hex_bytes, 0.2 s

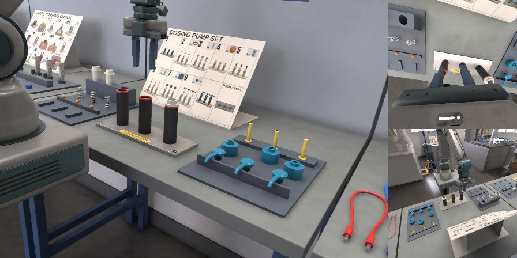R -129 159 902, -1 100 0, 94 0 -35, 40. Base. Camera 339, 3 36 93, 100 -8 0

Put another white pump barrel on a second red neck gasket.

949626807800800800A1E800800800
